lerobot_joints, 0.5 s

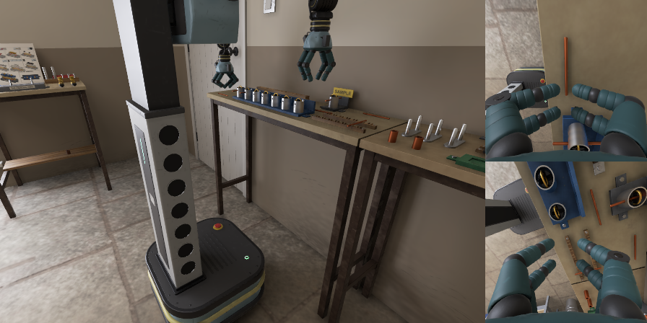R joints 117 50 -125 125 -84 68 -92, 384 -173 961, 0 1 -100, 94 -33 -1, 32, tips 19 -24 131, 19 24 131, -19 24 131, -19 -24 131. L joints 85 85 -112 116 -103 66 34, 365 375 853, 0 0 -100, 100 -1 0, 14, tips 19 15 109, 19 -15 109, -19 -15 109, -19 15 109. Torso joints 729. Base. Camera -314 -755 1063, 51 74 -43, 82 -57 -1
{"right_j1.pos": 116.5, "right_j2.pos": 49.5, "right_j3.pos": -125.5, "right_j4.pos": 124.6, "right_j5.pos": -83.5, "right_j6.pos": 68.3, "right_j7.pos": -92.4, "right_grip.pos": 29, "right_thumb_x.pos": 19.0, "right_thumb_y.pos": -24.1, "right_thumb_z.pos": 130.6, "right_index_x.pos": 18.6, "right_index_y.pos": 24.1, "right_index_z.pos": 131.0, "right_middle_x.pos": -18.6, "right_middle_y.pos": 24.3, "right_middle_z.pos": 130.5, "right_ring_x.pos": -18.6, "right_ring_y.pos": -24.2, "right_ring_z.pos": 131.0, "left_j1.pos": 84.9, "left_j2.pos": 84.8, "left_j3.pos": -111.9, "left_j4.pos": 116.3, "left_j5.pos": -103.2, "left_j6.pos": 66.3, "left_j7.pos": 33.6, "left_grip.pos": 12, "left_thumb_x.pos": 18.6, "left_thumb_y.pos": 14.7, "left_thumb_z.pos": 108.8, "left_index_x.pos": 18.6, "left_index_y.pos": -15.0, "left_index_z.pos": 109.0, "left_middle_x.pos": -18.6, "left_middle_y.pos": -14.9, "left_middle_z.pos": 109.1, "left_ring_x.pos": -18.6, "left_ring_y.pos": 14.9, "left_ring_z.pos": 109.1, "t1.pos": 729.3, "forward.pos": 0.0, "left.pos": 0.0, "turn_left.pos": 0.0}

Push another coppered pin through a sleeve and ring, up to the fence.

{"right_j1.pos": 116.5, "right_j2.pos": 49.5, "right_j3.pos": -125.5, "right_j4.pos": 124.5, "right_j5.pos": -83.5, "right_j6.pos": 68.3, "right_j7.pos": -92.4, "right_grip.pos": 29, "right_thumb_x.pos": 19.0, "right_thumb_y.pos": -23.6, "right_thumb_z.pos": 130.5, "right_index_x.pos": 18.6, "right_index_y.pos": 23.4, "right_index_z.pos": 130.9, "right_middle_x.pos": -18.6, "right_middle_y.pos": 24.4, "right_middle_z.pos": 130.5, "right_ring_x.pos": -18.6, "right_ring_y.pos": -24.3, "right_ring_z.pos": 131.0, "left_j1.pos": 83.0, "left_j2.pos": 83.7, "left_j3.pos": -112.7, "left_j4.pos": 114.0, "left_j5.pos": -104.1, "left_j6.pos": 63.2, "left_j7.pos": 36.2, "left_grip.pos": 12, "left_thumb_x.pos": 18.6, "left_thumb_y.pos": 14.7, "left_thumb_z.pos": 108.8, "left_index_x.pos": 18.6, "left_index_y.pos": -14.7, "left_index_z.pos": 108.9, "left_middle_x.pos": -18.6, "left_middle_y.pos": -14.5, "left_middle_z.pos": 109.0, "left_ring_x.pos": -18.6, "left_ring_y.pos": 15.0, "left_ring_z.pos": 109.0, "t1.pos": 729.3, "forward.pos": 0.0, "left.pos": -0.2, "turn_left.pos": 0.0}
